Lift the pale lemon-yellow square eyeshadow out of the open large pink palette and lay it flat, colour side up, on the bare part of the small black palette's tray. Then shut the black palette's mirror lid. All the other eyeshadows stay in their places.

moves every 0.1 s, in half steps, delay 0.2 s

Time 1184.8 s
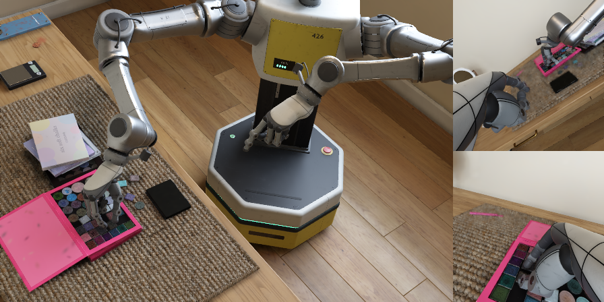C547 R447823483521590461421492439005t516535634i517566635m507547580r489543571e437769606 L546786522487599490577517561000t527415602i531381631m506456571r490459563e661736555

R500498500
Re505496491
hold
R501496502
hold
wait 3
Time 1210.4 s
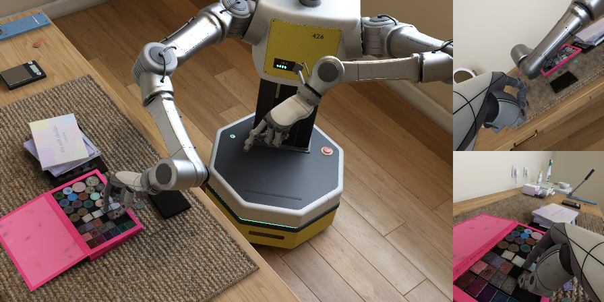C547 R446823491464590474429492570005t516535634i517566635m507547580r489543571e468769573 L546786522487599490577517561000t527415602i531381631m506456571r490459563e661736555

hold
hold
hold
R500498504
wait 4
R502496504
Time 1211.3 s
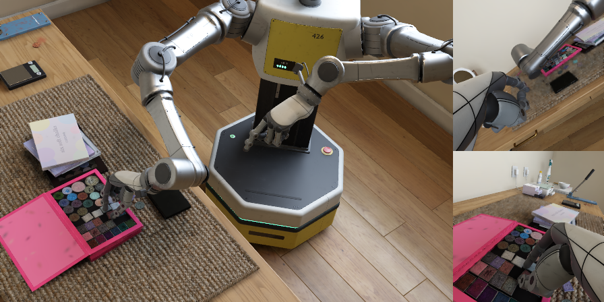C547 R446823491464590474429492570005t516535634i517566635m507547580r489543571e468769573 L546786522487599490577517561000t527415602i531381631m506456571r490459563e661736555

hold
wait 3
R502498504
hold
hold
hold
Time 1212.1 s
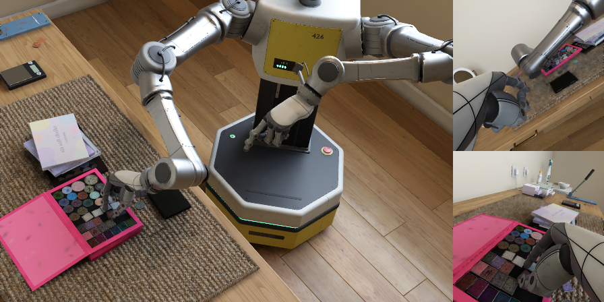C547 R446823492464590474429492570006t516535634i517566635m507547580r489543571e468769573 L546786522487599490577517561000t527415602i531381631m506456571r490459563e661736555

hold
R503496501
R502494499
R503492501
R503492501
R501490502
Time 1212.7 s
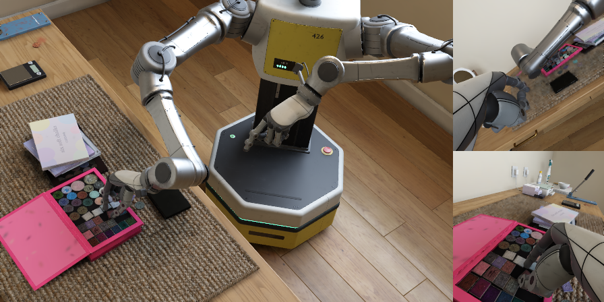C547 R446823491464590474429492570005t516535634i517566635m507547580r489543571e468769573 L546786522487599490577517561000t527415602i531381631m506456571r490459563e661736555

hold
hold
hold
R502496499495500493500
R502496495488500487500
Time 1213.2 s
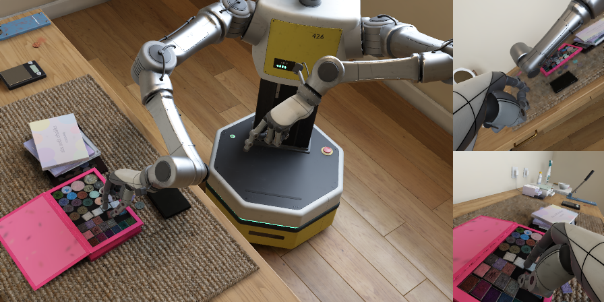C547 R446822491464590474429492570005t516535634i517566635m507547580r489543571e468769573 L546786522487599490577517561000t527415602i531381631m506456571r490459563e661736555

R503494490482500483500
R502494488479500481500
R502494488481500480500
R503498490485500485500
R503502492490498491500
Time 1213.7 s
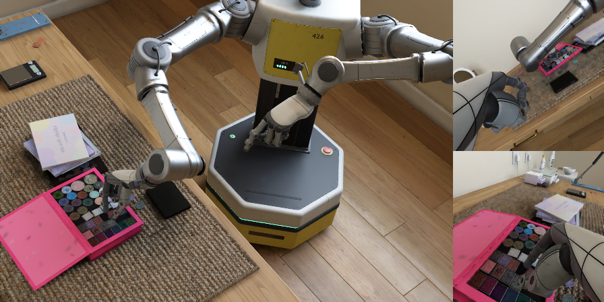C547 R447821488476589462429511570005t516535634i517566635m507547580r489543571e463768577 L546786522486599490577517561000t527415602i531381631m506456571r490459563e661736555

R503506497494498496500
hold
R501500502499500498500
hold
hold
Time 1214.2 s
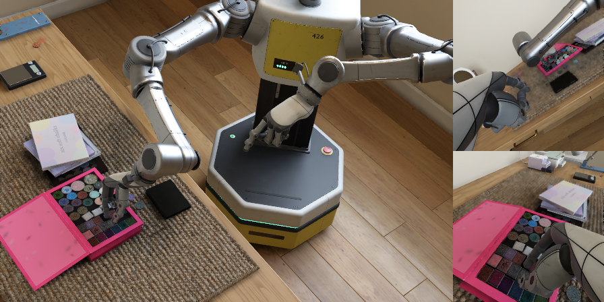C547 R447822486482588456430520568005t516535634i517566635m507547580r489543571e461769578 L546786522487599490577517561000t527415602i531381631m506456571r490459563e661736555

R499486503501498502500
R497476503501494502500e503486501
R497478503502482504500
R498488505503470507500
R495496504504466509500
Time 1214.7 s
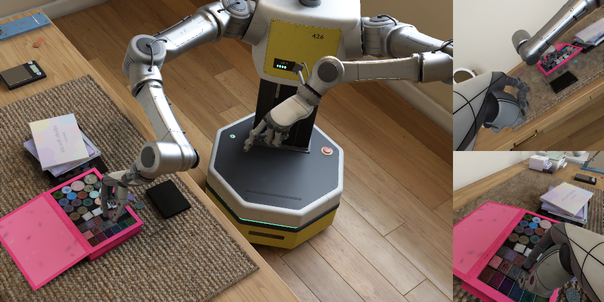C547 R447820486483588456427519566005t516535634i517566635m507547580r489543571e460766579 L546786522487599490577517561000t527415602i531381631m506456571r490459563e661736555

R495496504503466507500
R495496504503466507500
R495494504503464507500
R494494502501464508500
R494494502501466508500e479492524
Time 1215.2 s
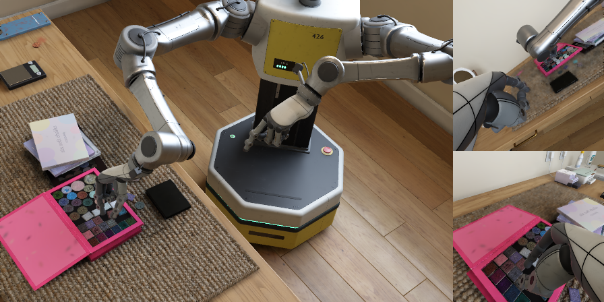C547 R445819487491589455409511540005t516535634i517566635m507547580r489543571e453765586 L546786522486599490577517561000t527415602i531381631m506456571r490459563e661736555

R495496504503466507500
R495496504503466507500
R493496505502466506500
R494496502502466504500
R494496502501466497500
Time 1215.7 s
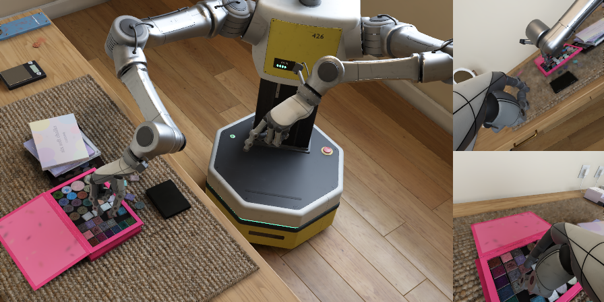C547 R444819487499590456400503509005t516535634i517566635m507547580r489543571e446763594 L546786522487599490577517561000t527415602i531381631m506456571r490459563e661736555

R493496503501466493500
R493496503503466490500
R493496503503464490500
R492498501503464490500e489496520
R492498501503466490500
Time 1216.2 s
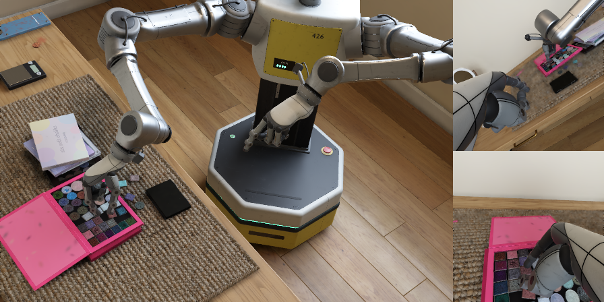C547 R443819487516591461403507478005t516535634i517566635m507547580r489543571e441763602 L545786522487599490577517561000t527415602i531381631m506456571r490459563e661736555

R492496501503468490500
R494496502503468490500
R494496502503472490500
R496496502501476493500
R498496501500482496500
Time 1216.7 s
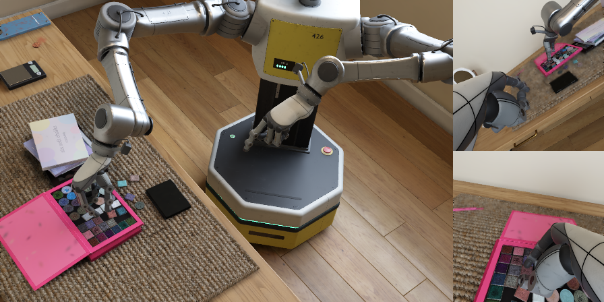C547 R441819488535589471415517449005t516535634i517566635m507547580r489543571e438763606 L545786522487599490577517561000t527415602i531381631m506456571r490459563e661736555

R498496501501490497500
R501498502499496498500
hold
hold
hold
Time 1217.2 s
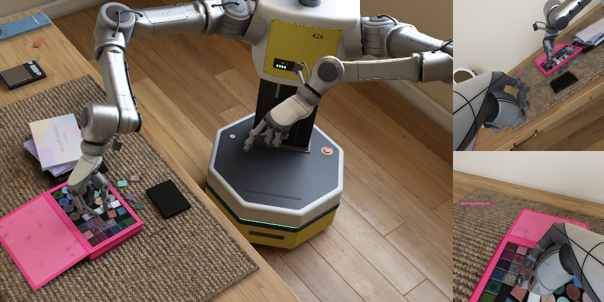C547 R441819488541588476422520440005t516535634i517566635m507547580r489543571e438763606 L546786522487599490577517561000t527415602i531381631m506456571r490459563e661736555

R508496499496500506500
R516498496491500515500
R524500495485500521500
R529504492481498523500
R527508493482498520500
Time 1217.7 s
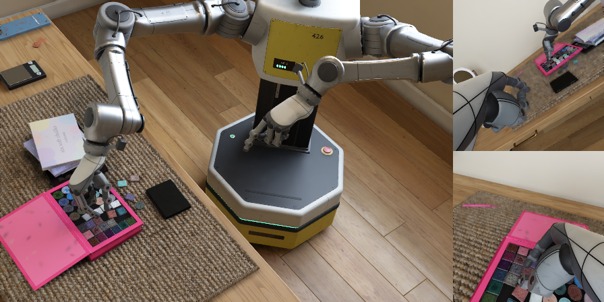C547 R442819487534590472421512440005t516535634i517566635m507547580r489543571e437764607 L546786522487599490577517561000t527415602i531381631m506456571r490459563e661736555

R522510495485500517500
R516512498491500510500
R510512498e503506492
R504508500
hold
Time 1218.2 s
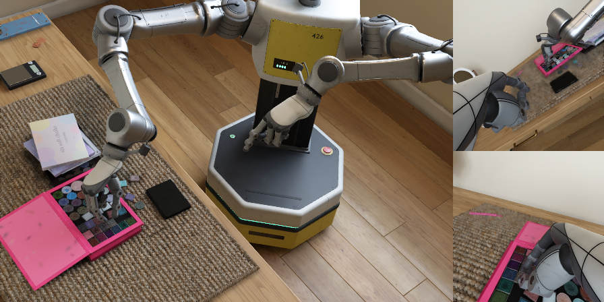C547 R447822485521590462421493439005t516535634i517566635m507547580r489543571e437767607 L545786522487599490577517561000t527415602i531381631m506456571r490459563e661736555

hold
hold
hold
R500500500
hold
hold
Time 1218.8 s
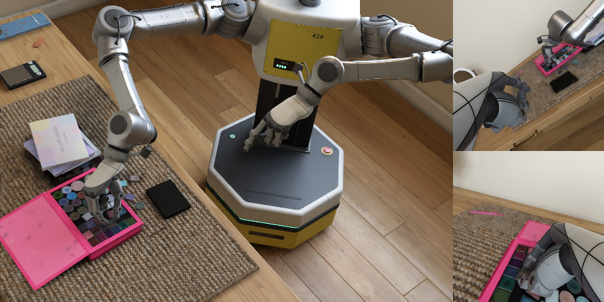C547 R447823485522590462421493439005t516535634i517566635m507547580r489543571e437767607 L546786522487599490577517561000t527415602i531381631m506456571r490459563e661736555

R503498501
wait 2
R501498502
hold
R500498500
hold
R499498498
R497496497
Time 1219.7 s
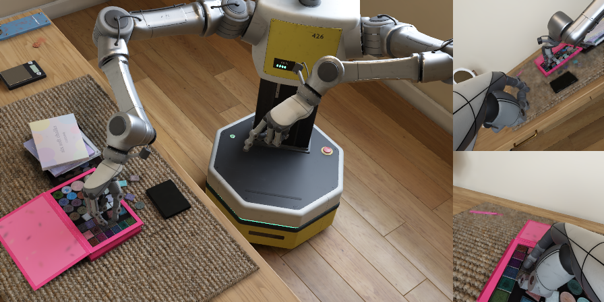C547 R446823484522590462421493439005t516535634i517566635m507547580r489543571e437767607 L545786522487599490577517561000t527415602i531381631m506456571r490459563e661736555

hold
hold
R503498503
R507496506
R507494506
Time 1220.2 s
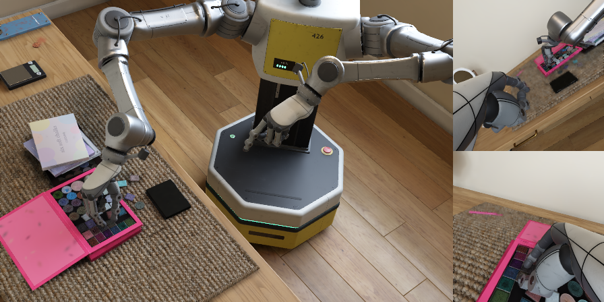C547 R446823484522590462421493439005t516535634i517566635m507547580r489543571e437767607 L545786522487599490577517561000t527415602i531381631m506456571r490459563e661736555

R503492503
hold
hold
hold
R504486509
R504476516500506500500
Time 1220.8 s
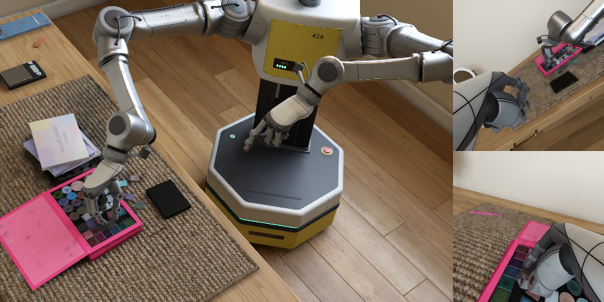C547 R446823484522590462421493439005t516535634i517566635m507547580r489543571e437767607 L545786522487599490577517561000t527415602i531381631m506456571r490459563e661736555

R504478520499518498500
R507486521500530496500
R507494523502536495500
R508496525502538495500
R506496526502538495500e512490482
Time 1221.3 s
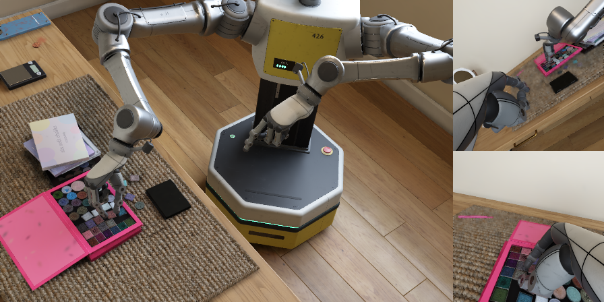C547 R447819489517589458411495455005t516535634i517566635m507547580r489543571e437766608 L546786522487599490577517561000t527415602i531381631m506456571r490459563e661736555

R507496527504538494500
R507496527504538494500
R507496527503538497500
R505496528502538499500
R505498528503538503500
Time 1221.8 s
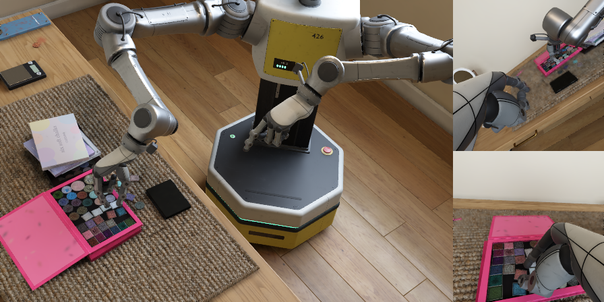C547 R448818496506589455401501488005t516535634i517566635m507547580r489543571e439764605 L546786522487599490577517561000t527415602i531381631m506456571r490459563e661736555

R507500527504538505500
R507498527503538507500
R506500526503538507500
R505500524503536507500e526498463
R505500522503532507500
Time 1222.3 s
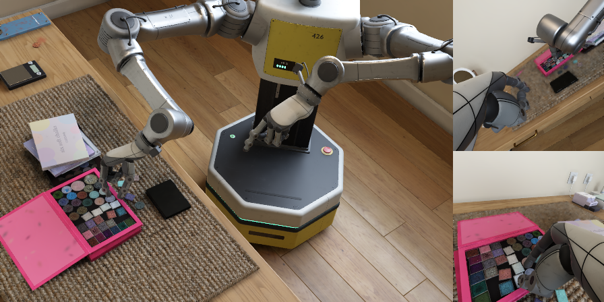C547 R448818503487590457403497523005t516535634i517566635m507547580r489543571e443764599 L546786522487599490577517561000t527415602i531381631m506456571r490459563e661736555

R503498518502526506500
R503500514502518504500
R504500509502514504500
hold
hold
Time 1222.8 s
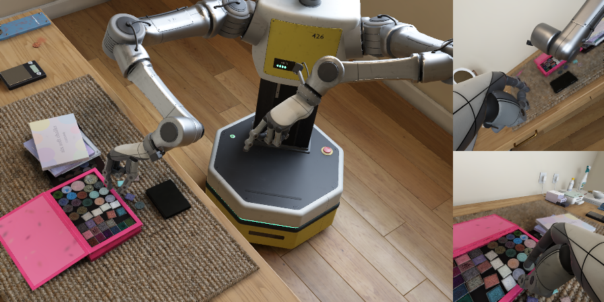C547 R448819507475589463410492543005t516535634i517566635m507547580r489543571e446764594 L545786522487599490577517561000t527415602i531381631m506456571r490459563e661736555

hold
R496496500500496500500
R490498496502494499500
R484504493502492499500
R484508492500490500500
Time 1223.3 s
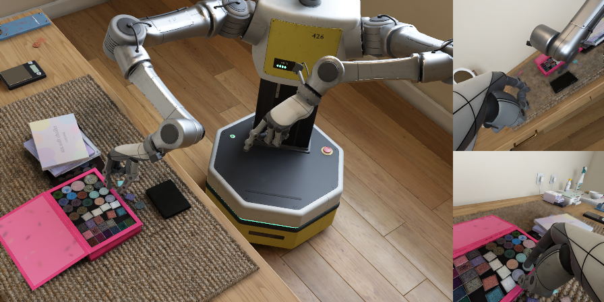C547 R447819507475590463409492541005t516535634i517566635m507547580r489543571e446764594 L546786522487599490577517561000t527415602i531381631m506456571r490459563e661736555

R487510495500492500500
R492508497500494500500
R498508501
R501506502
R503502501
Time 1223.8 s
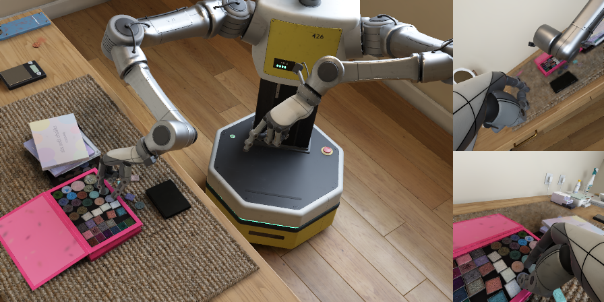C547 R444822505478590462407492536005t516535634i517566635m507547580r489543571e445765595 L545786522487599490577517561000t527415602i531381631m506456571r490459563e661736555

hold
hold
hold
R501498502
hold
R503500501
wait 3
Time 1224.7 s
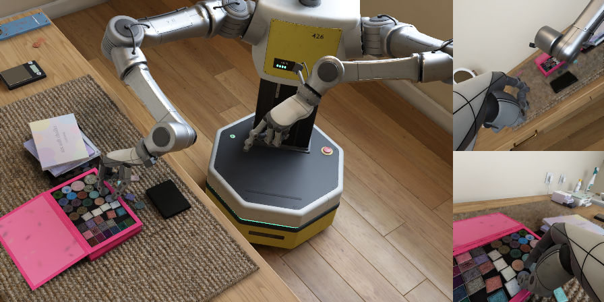C547 R444823505478590462407492536005t516535634i517566635m507547580r489543571e445766595 L545786522487599490577517561000t527415602i531381631m506456571r490459563e661736555

R501498502
hold
hold
hold
R503498503
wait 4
R501498502
hold
hold
R501496502
hold
R502496504
hold
hold
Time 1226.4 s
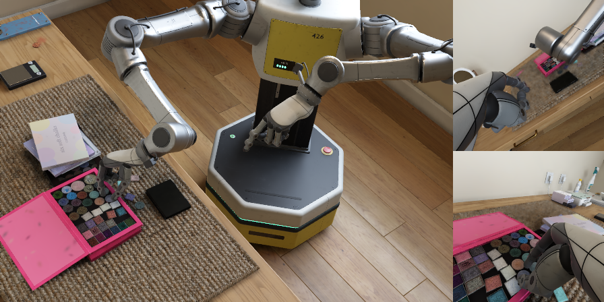C547 R444823505478590462407492536005t516535634i517566635m507547580r489543571e445766595 L546786522487599490577517561000t527415602i531381631m506456571r490459563e661736555

R499498503
hold
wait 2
R502496504
hold
hold
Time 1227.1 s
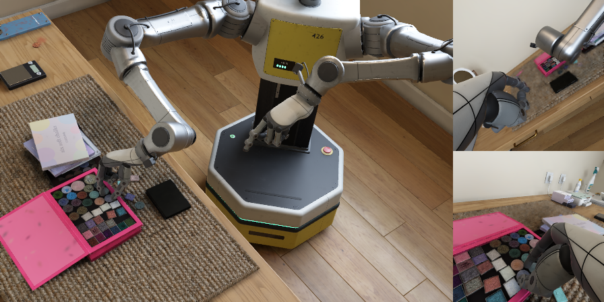C547 R443823505478590462407492536005t516535634i517566635m507547580r489543571e444766596 L545786522487599490577517561000t527415602i531381631m506456571r490459563e661736555

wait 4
R503496501
R503494501
R503492501
R503490501
R501490502
hold
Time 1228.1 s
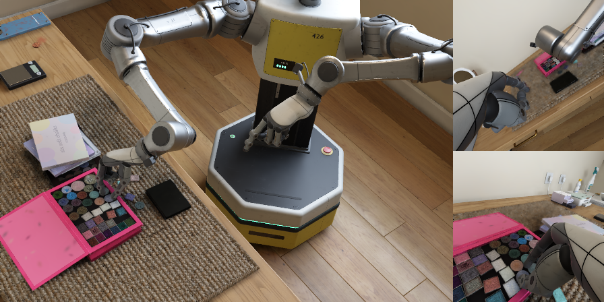C547 R443822505478590462407492536005t516535634i517566635m507547580r489543571e444766596 L545786522487599490577517561000t527415602i531381631m506456571r490459563e661736555

R503496501
hold
hold
R506496498498510501500
R508496494498520501500
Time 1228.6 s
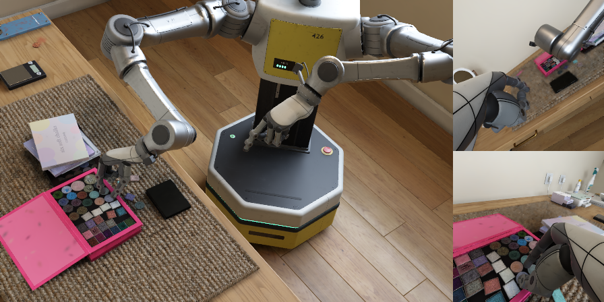C547 R443822505478590462407492536005t516535634i517566635m507547580r489543571e445766596 L546786522487599490577517561000t527415602i531381631m506456571r490459563e661736555

R513496490500528500500e534504458
R514496488500532500500
R516496487500536500500
R518496486500536500500
R515496489500530500500e542532455
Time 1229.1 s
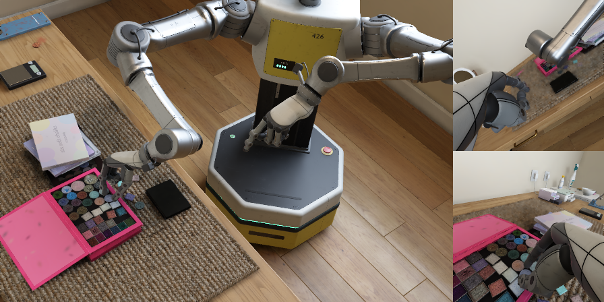C547 R445821503470590467417493556005t516535634i517566635m507547580r489543571e453767585 L546786522487599489577517561000t527415602i531381631m506456571r490459563e661736555

R508498492501520502500e530532468
R502504495501510502500
R502506495500504500500
hold
hold
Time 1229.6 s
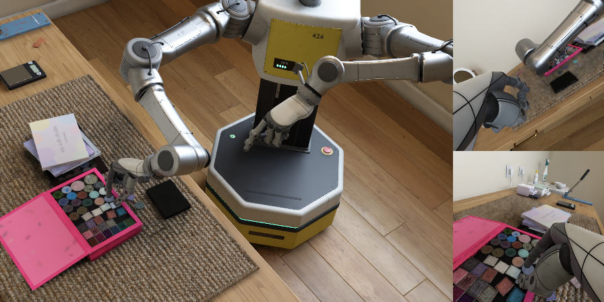C547 R447822500464590474430492571005t516535634i517566635m507547580r489543571e459772579 L546786522487599490577517561000t527415602i531381631m506456571r490459563e661736555

hold
hold
hold
R503498503498496501500
R504498505499492503500
R504498505501488502500
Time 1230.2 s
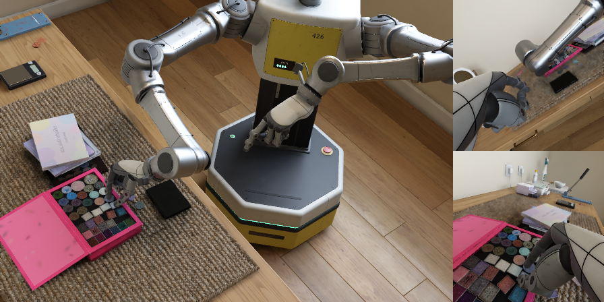C547 R448822500465590474429493570005t516535634i517566635m507547580r489543571e459772579 L546786522487599490577517561000t527415602i531381631m506456571r490459563e661736555

R502498504500486500500
R502498504498488501500
R501498502498490501500
R501498502500492500500
hold
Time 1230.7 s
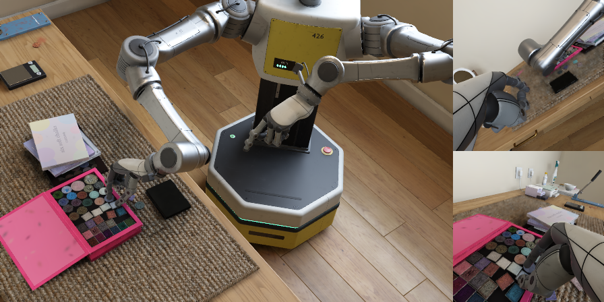C547 R448823500467589469422492562005t516535634i517566635m507547580r489543571e456772582 L546786522487599490577517561000t527415602i531381631m506456571r490459563e661736555

R501496502500498500500
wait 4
R503498501
hold
R503500501
hold
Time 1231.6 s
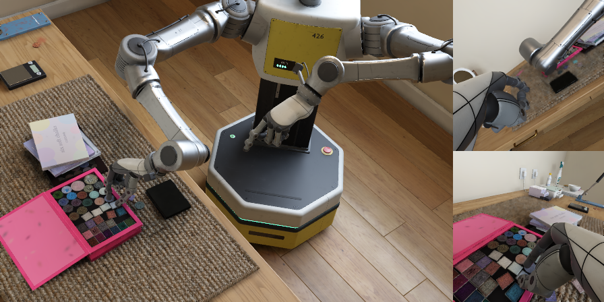C547 R448823500468589469421492561005t516535634i517566635m507547580r489543571e455771582 L546786522487599490577517561000t527415602i531381631m506456571r490459563e661736555

R503500503
hold
R501498502
hold
hold
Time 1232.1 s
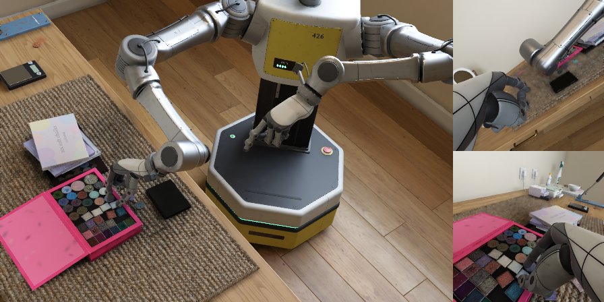C547 R448823500468589469421492561005t516535634i517566635m507547580r489543571e455772582 L546786522487599490577517561000t527415602i531381631m506456571r490459563e661736555

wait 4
R501500502
hold
hold
R503496503
hold
hold
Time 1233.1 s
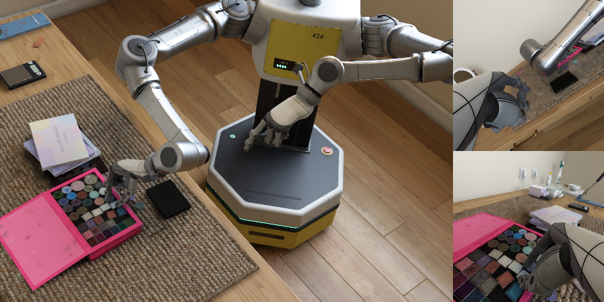C547 R448823500468589469421492561005t516535634i517566635m507547580r489543571e455772582 L546786522487599490577517561000t527415602i531381631m506456571r490459563e661736555

hold
R501498502
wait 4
R500496504
hold
hold
hold
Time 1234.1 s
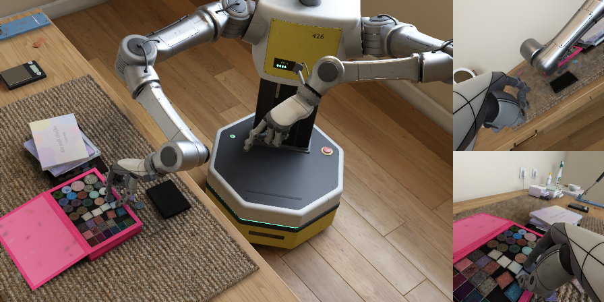C547 R448823501468589469421492561006t516535634i517566635m507547580r489543571e455772583 L546786522487599490577517561000t527415602i531381631m506456571r490459563e661736555

hold
R501498502
hold
R502498504
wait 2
R501498502
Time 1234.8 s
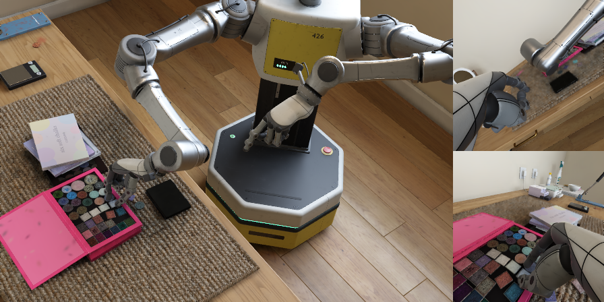C547 R447823501468589469421492561005t516535634i517566635m507547580r489543571e455772583 L546786522487599490577517561000t527415602i531381631m506456571r490459563e661736555

hold
hold
R501496502
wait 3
R503496501
R503494501
R503492501
R503492501
R503492501
hold
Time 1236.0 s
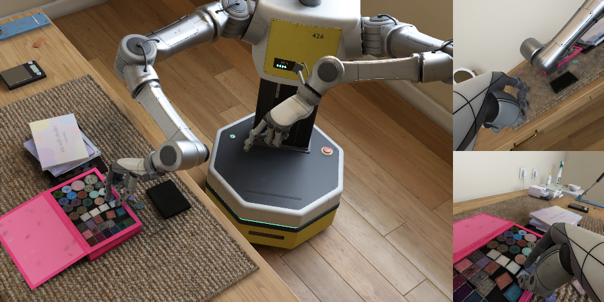C547 R447823501468589469421492561005t516535634i517566635m507547580r489543571e455771583 L546786522487599490577517561000t527415602i531381631m506456571r490459563e661736555

hold
hold
R507494497
R513494488
R520494481
R521494478
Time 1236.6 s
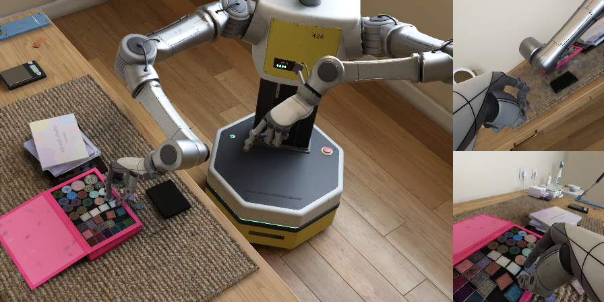C547 R448822500468589469421492560005t516535634i517566635m507547580r489543571e456771582 L545786522487599490577517561000t527415602i531381631m506456571r490459563e661736555

R520496481
R515498485
R510502492500500500500
R506504498
hold
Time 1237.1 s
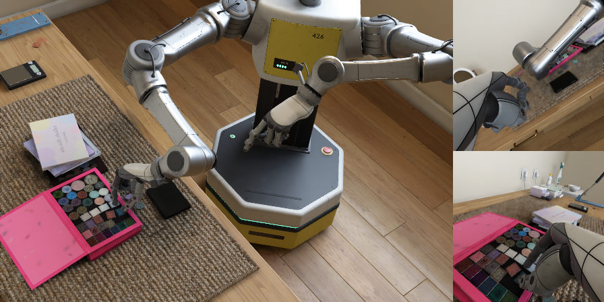C547 R453822495468589469421492561005t516535634i517566635m507547580r489543571e461772577 L546786522487599490577517561000t527415602i531381631m506456571r490459563e661736555

hold
hold
R498498501
R497500499
R497502499
R498502501
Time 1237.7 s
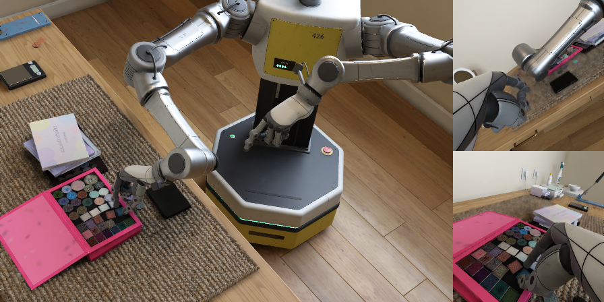C547 R453822494468590469421492561005t516535634i517566635m507547580r489543571e462773577 L546786522487599490577517561000t527415602i531381631m506456571r490459563e661736555

R499500503
R499498503
hold
hold
hold
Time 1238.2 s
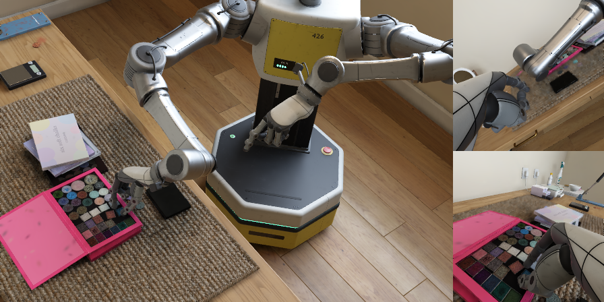C547 R452823494468590469421492561005t516535634i517566635m507547580r489543571e461773577 L546786522487599490577517561000t527415602i531381631m506456571r490459563e661736555

R502498504
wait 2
R501498502
hold
R502498504
hold
R500498504
hold
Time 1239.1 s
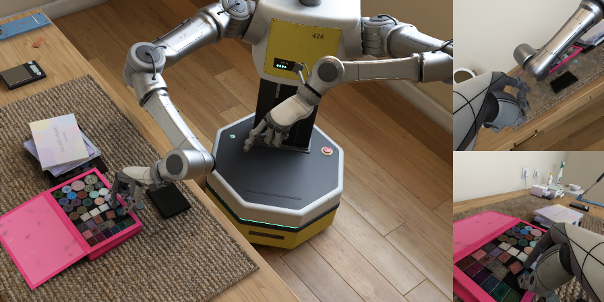C547 R452823494468590469421492561005t516535634i517566635m507547580r489543571e461773577 L546786522487599490577517561000t527415602i531381631m506456571r490459563e661736555

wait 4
R500498504
hold
hold
hold
R502496504
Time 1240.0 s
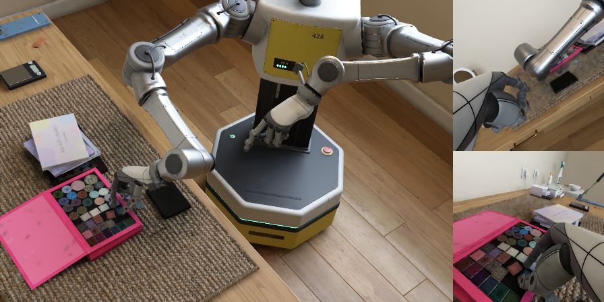C547 R451823495468590469421492561005t516535634i517566635m507547580r489543571e460773578 L546786522487599490577517561000t527415602i531381631m506456571r490459563e661736555

hold
hold
R499498503
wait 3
R503498503
R505496502e507498495
R507496501e510498492
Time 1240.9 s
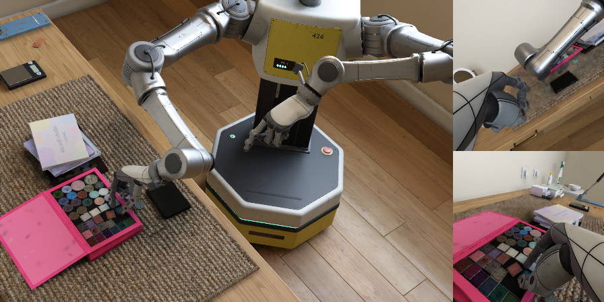C547 R451823495468590469421492561005t516535634i517566635m507547580r489543571e460773578 L546786522487599490577517561000t527415602i531381631m506456571r490459563e661736555

R507496501e510498492
R508498503
R507496506
hold
hold
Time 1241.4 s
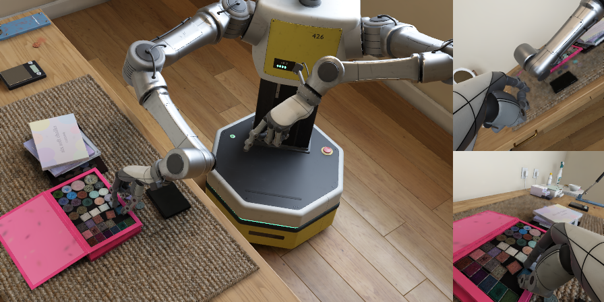C547 R452823495468590469421492561005t516535634i517566635m507547580r489543571e460772578 L546786522487599490577517561000t527415602i531381631m506456571r490459563e661736555

hold
hold
hold
R502498504
hold
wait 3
